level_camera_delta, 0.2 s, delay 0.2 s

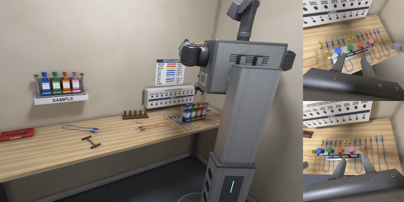R 593 380 1435, -36 80 47, 79 0 61, 46. L 430 380 1352, 3 80 59, 100 0 -5, 46. Base. Camera 1477, 2 33 94, 100 -5 0

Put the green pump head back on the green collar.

R497501501499500500500 L499501500499500501500 B500500500
